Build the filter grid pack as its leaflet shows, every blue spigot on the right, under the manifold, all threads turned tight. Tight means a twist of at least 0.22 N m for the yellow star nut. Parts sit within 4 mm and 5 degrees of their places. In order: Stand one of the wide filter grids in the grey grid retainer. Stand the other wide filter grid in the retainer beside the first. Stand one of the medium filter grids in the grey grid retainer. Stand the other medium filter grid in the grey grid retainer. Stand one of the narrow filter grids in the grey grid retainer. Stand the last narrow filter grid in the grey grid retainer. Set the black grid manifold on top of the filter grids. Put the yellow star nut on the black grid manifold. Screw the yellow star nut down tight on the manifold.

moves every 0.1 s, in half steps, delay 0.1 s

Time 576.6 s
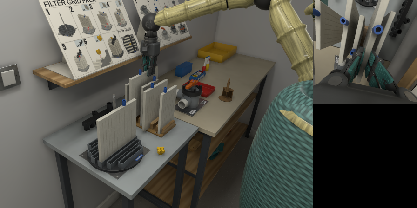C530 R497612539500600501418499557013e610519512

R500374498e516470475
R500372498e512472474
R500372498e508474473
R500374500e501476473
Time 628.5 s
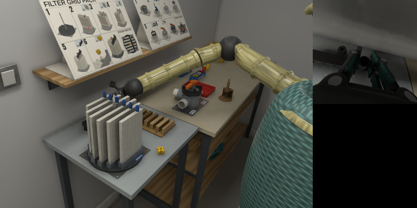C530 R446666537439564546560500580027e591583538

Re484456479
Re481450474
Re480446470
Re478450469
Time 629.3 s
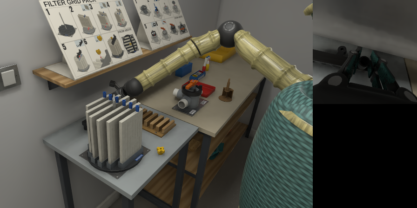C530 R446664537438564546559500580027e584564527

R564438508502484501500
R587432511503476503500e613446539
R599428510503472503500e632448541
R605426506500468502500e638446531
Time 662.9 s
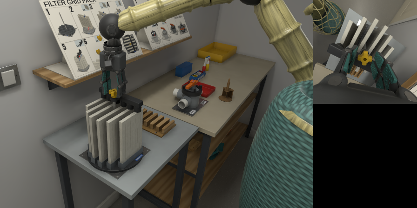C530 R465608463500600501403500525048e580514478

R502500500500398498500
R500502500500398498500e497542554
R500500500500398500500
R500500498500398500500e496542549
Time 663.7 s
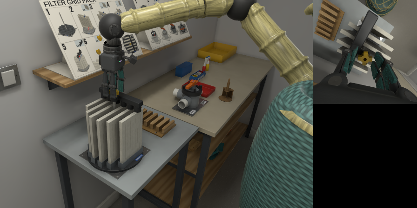C530 R465608463500600500474500404048e579531500

R500500500500398500500
R500502500500398500500e491542529
R500500498502398500500
R500500498500398500500e491540523
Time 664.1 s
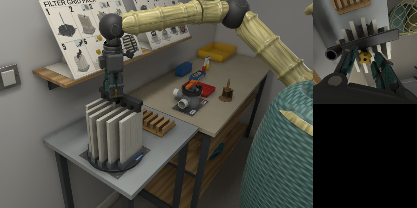C530 R465608463500600500558500418048e577542508

R501500498500398500500e492542525
R500502502500398500500
R500502500500398500500e490536517
R500500498502400500500e489540515
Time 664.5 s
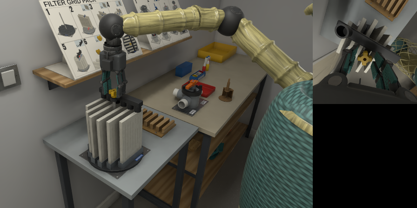C530 R465608463500600500596500473048e576548512

R500500498502406500500
R500500500500418500500e494526510
R500500500500440500500
R502502500500460500476
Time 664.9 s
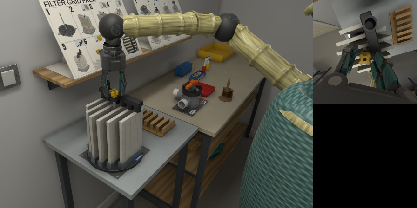C530 R465608463500600500588500547048e574557515

R500500498500480500500
R500498498500494500500
hold
R500500500500506500500
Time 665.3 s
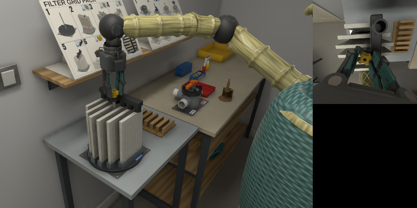C530 R465608463500600500581500558034e574557516

R500500500500540500500e499492496
R500500500500582500500e502480491
R500500500500604500500
R500500500500606500500e506464484
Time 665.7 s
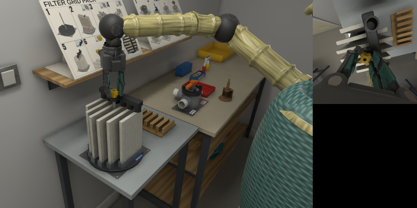C530 R465608463500600500598500521034e575552514

R500500500500606500500e507468486
R500498500500606500500
R500498498500606500500e509462479
R500498498500608500500
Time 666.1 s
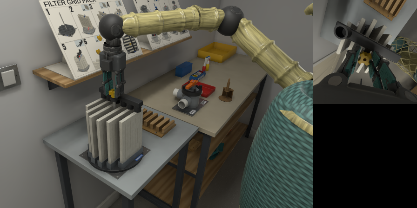C530 R465608463500600500588500452034e576546511

R500498498500608500500e508460475
R500498498500606500500
R500498500500606500500e509460471
R500498500500606502500
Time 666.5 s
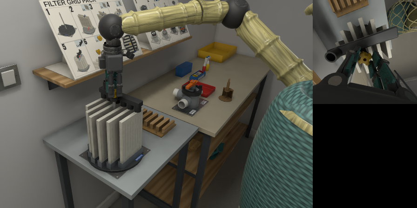C530 R465608463501600500516500401034e578536504

R500498498500606502500e508458465
R500498498500606502500
R500498498500608502500e506456459
R500498498500608502500
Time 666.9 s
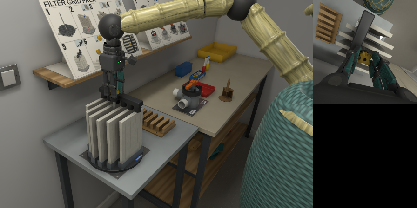C530 R465608463501600500448500415034e579528497

R500498500500606502500e504456450
R500498500500606500500
R500498498500606500500e502460442
R500498498500606500500e501462440
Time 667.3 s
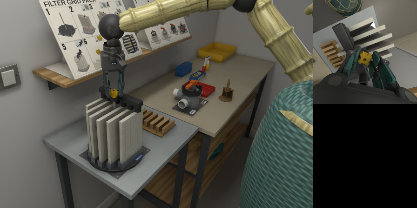C530 R465608463500600500401500490034e580517483

R500498498500606500500e501464438
R500498498500606500500
R500498498500592500500e497474441
R500498498502572500500
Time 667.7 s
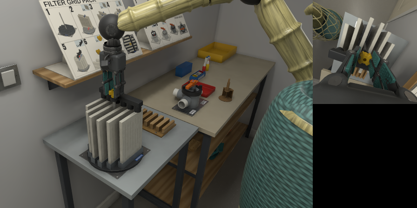C530 R465608463500600500423500564034e580510470

R500498500502540500500
R500498498502514500500
hold
hold
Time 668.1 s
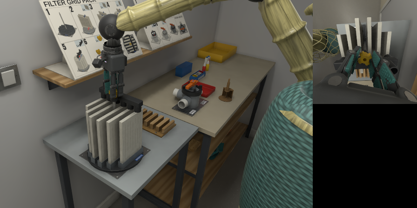C530 R465608463500600500442500581034e579509465

R500498498500500500514
hold
R502498500
hold
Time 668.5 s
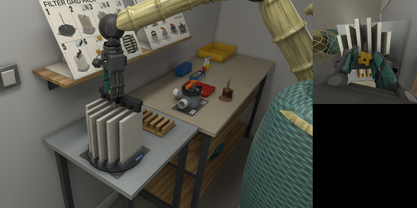C530 R465608463500600500442500582048e579509466

R500500500502480500500e503506518
R500500500502438500500
R500500502500408500500
R500500502500400500500e505532569
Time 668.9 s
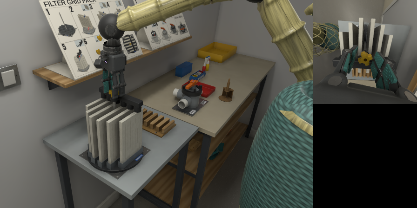C530 R465608463500600501420500560048e580512473

R500500500500398500500
R500500500500398500500e500538564
R500500500500398500500
R500502500500398500500e497540554
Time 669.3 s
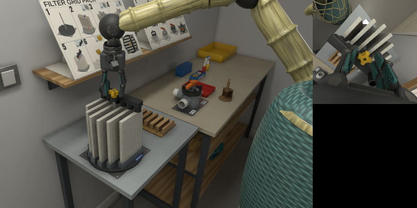C530 R465608463500600500401500487048e580520487

R500500500500398498500
R500500498500398498500e494542549
R500500498500398500500
R500502500500398500500e496544542
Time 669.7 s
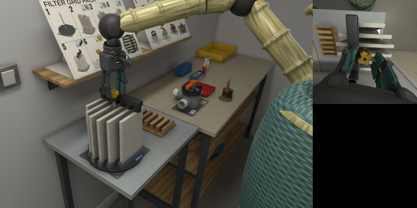C530 R465608463500600500439500421048e580528498

R500502500500398500500
R500500500500398500500e495544536
R500500500500398500500
R500502500500398500500e491542529
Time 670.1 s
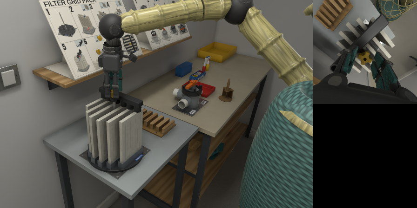C530 R465608463500600500512500401048e578538505

R500500498500398500500
R500500500500398500500e492540525
R500500500502398500500e491542523
R500502500502398500500
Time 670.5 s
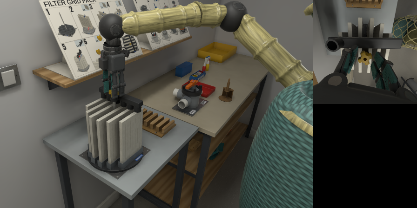C530 R465608463500600500578500438048e577547511

R500502500500398500500e492536518
R501500498500398500500e492538518
R502500500500402500500
R500500500500412500500e490530511
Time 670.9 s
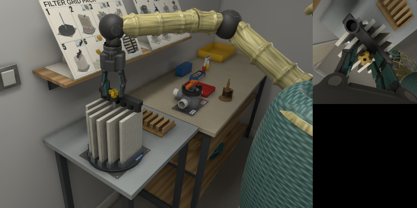C530 R465608463500600500600500502048e575553514

R500500498500428500500
R500502498500450500500
R500500500502470500476
R500498500502486500500e496508501
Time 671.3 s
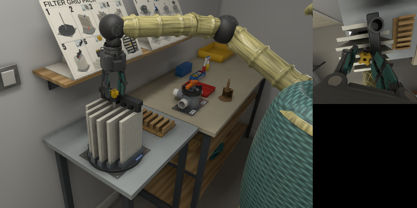C530 R465609463500600500583500555048e574557516

hold
hold
R500500500500522500500
R500500500500564500500e504480493
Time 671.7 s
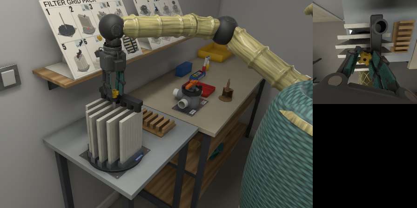C530 R465608463500600500582500557034e574557516

R500500500498596500500
R500500500498606500500e509466487
R500500498500606500500e507468486
R500500498500606500500
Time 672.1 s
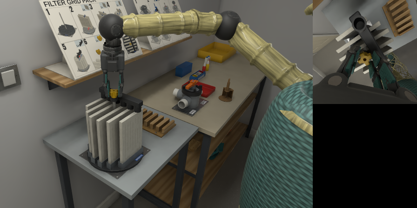C530 R465608463500600500599500490034e575550513

R500500498498606500500e510464483
R500500498500606500500e510466483
R500500500500606502500
R500500498500606502500e511460477
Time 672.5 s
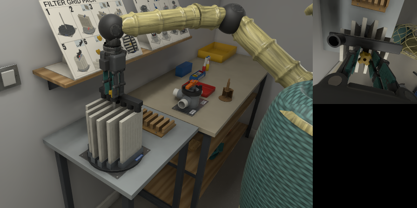C530 R465608463501600500561500421034e577541508

R500500498500606502500
R500500498500606502500e509458471
R500500498500608502500
R500500498500606502500e507456463
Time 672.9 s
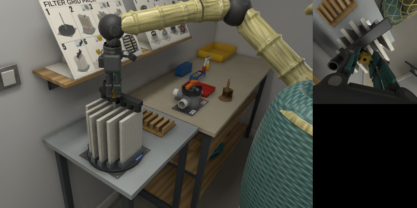C530 R465608463501600500485500401034e579533501

R500500498500606502500
R500500500500606502500e506458457
R500500500500608502500
R500500500500606500500e504458450
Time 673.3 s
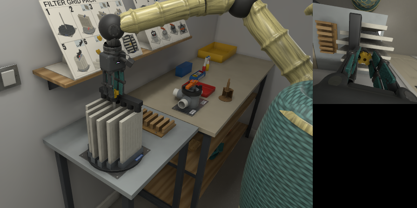C530 R465608463500600500418500442034e580523492

R500500498502608500500e501460448
R500500498502608500500
R500500500502606500500e500462436
R500498500502606500500
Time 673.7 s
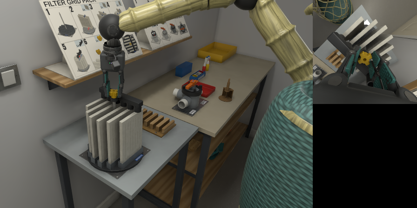C530 R465608463500600500401500510034e580517483

R500498500500598500500e498470435
R500498500502584500500
R500498500502558500500e496484462
R501498498502526500500
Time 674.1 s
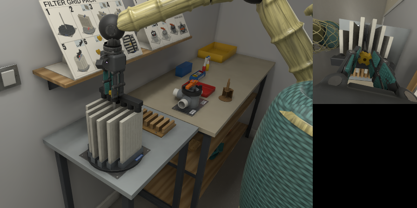C530 R465609463500600500433500574034e580510469

R502498500500508500500
hold
hold
R502498500500500500514
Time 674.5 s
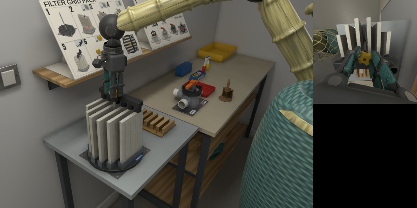C530 R465609463500600500442500582034e580510468

hold
hold
hold
R498500500500480500500
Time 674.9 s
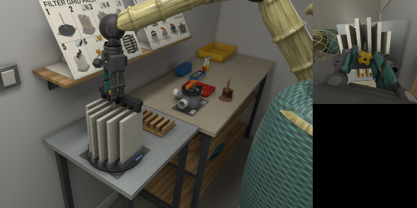C530 R465608463500600500442500582048e580509468

R500500498502438500500
R500500500500408500500e503528559
R500500502500398500500
R500502502500398500500e500536566
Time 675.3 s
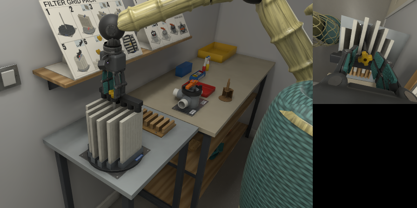C530 R465608463500600500410500544048e580514478

R500500498500398500500
R500500498500398500500e499540560
R500500500500398500500
R500502502500398500500e497542552
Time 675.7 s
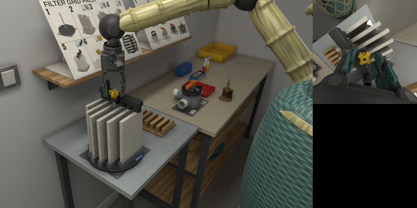C530 R465608463500600500403500477048e580520488

R500502500500398500500
R500500500500398500500e492544543
R500500498502398500500e492546541
R500502500502400500500
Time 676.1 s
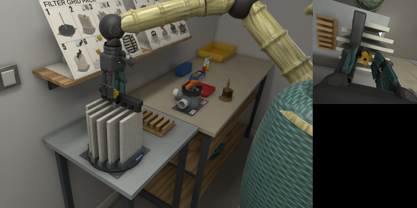C530 R465608463500600500456500410048e579532501

R500500500500398500500e492542533
R500500498500398498500
R500502500500398500500e491542529
R500502500500398500500
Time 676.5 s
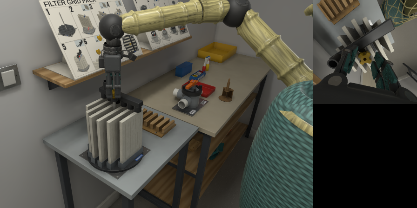C530 R465608463500600500531500405048e578541508

R502500500500398500500e492540525
R502498500502398500500
R500500500500398500500e490538519
R500502498500398500500e490542519
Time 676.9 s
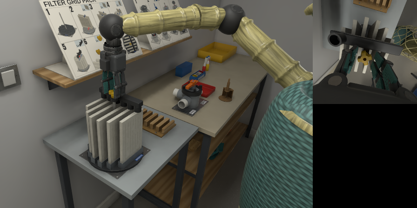C530 R465608463500600500589500454048e576549512

R500502500500398500500
R500500500500402500500e491532513
R500498498502412500500
R500502498502428500500e494524508
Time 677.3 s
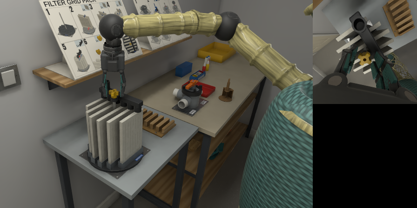C530 R465608463500600500598500520048e575555515

R500502498500448500500
R500500500500470500476
R500498500500488500500
hold
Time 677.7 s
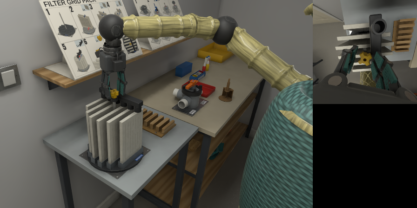C530 R465609463500600500582500558036e574558516

hold
R502500500500518500500
R502500500500552500500e503488495
R502500500500578500500
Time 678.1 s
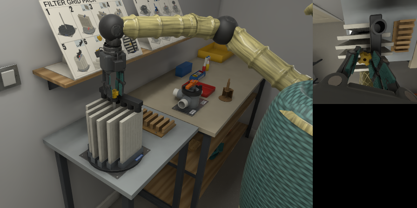C530 R465608463500600500587500549034e574557516

R500500498500588500500e506474490
R500500498500592500500
R500500498500592500500e507472488
R500500498500590500500
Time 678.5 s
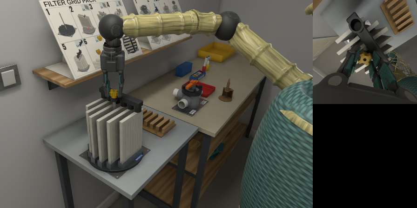C530 R465609463500600500599500486034e575551513

R500500498498590500500e509470487
R500500498499590502500e507472488
R500500498500590502500
R500500498500586502500e508470483
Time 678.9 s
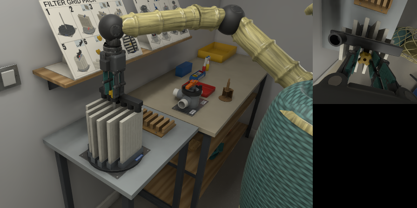C530 R465609463501600500575500433034e576546510

R500500498500578502500
R500500498500566502500
R500500498500554502500e505480488
R500500498500548502500
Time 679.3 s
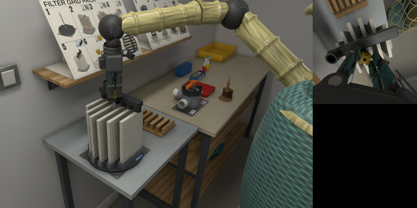C530 R465609463501600500522500402034e578539506

R500500500500546502500
R498500500500538502500
hold
hold
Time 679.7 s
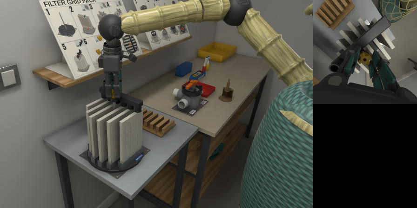C530 R465609463501600500495500400034e578536504

hold
R498500500500524502500e503494497
R498500500500546502500
R498500500500552502500
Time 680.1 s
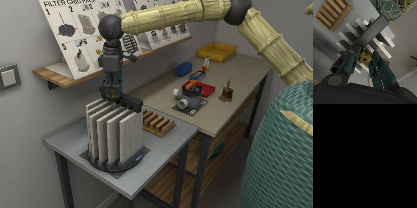C530 R465609463501600500482500402034e578534502

R498500500500552502500e504480484
R500500500500554502500
R500500500500550502500
R500500500500536500500
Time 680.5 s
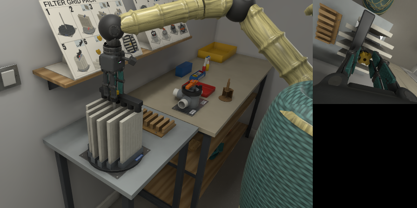C530 R465609463500600500453500412035e579531499

R500498500500518500500
hold
hold
R500498500500508500517
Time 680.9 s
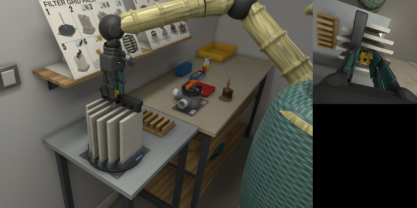C530 R465609463500600500442500418036e579529498

hold
hold
hold
R500494498
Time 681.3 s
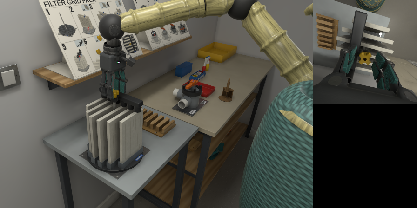C530 R465608463500600500440500420054e580528497

R500484498e502498501
R502462500e506492499
R502438500e512482491
R515422488500500500516e524470488
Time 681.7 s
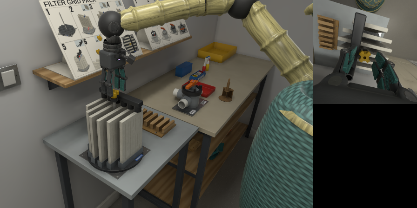C530 R465605463500600500439500421054e580528497

R542422469e539458490
R567434454500500500536e554450494
R583450444e563450496
R584466441500500500526e561456497
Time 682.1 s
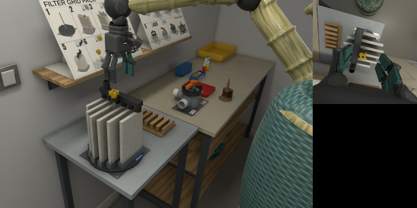C530 R473588457500600500439500421081e588519495

R575474446e553464497
R558480460500500498510
R537488474
R519494487
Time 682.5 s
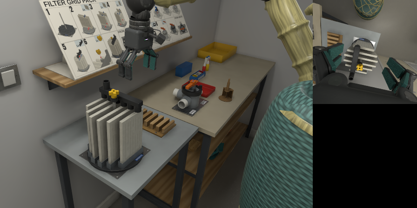C530 R490582446499600501439500421112e602509494

R507498494
hold
hold
hold
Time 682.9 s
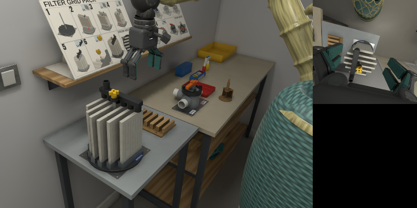C530 R492581445500600500439500421112e602509494

hold
hold
R500504500
hold
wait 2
